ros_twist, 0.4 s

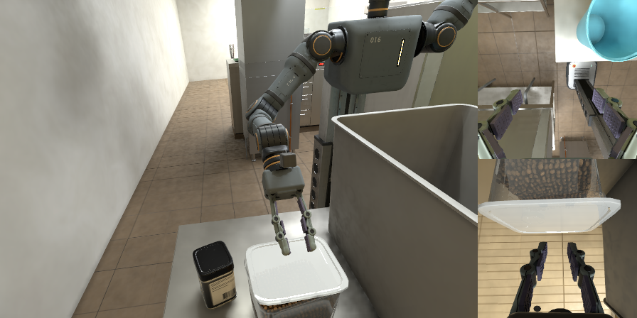R 657 -461 192, 83 2 -55, 0 100 3, 34. L 402 337 444, 0 0 -100, 0 -100 0, 106. Camera 971 -574 540, -89 5 -46, 10 99 -7

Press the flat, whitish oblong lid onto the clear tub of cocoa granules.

right_twist: {linear: {x: 0.000, y: -0.007, z: -0.036}, angular: {x: -0.03, y: 0.02, z: -0.01}}
right_gripper: {position: 0.080}
left_twist: {linear: {x: 0.000, y: 0.000, z: 0.000}, angular: {x: 0.00, y: 0.00, z: 0.00}}
left_gripper: {position: 0.106}
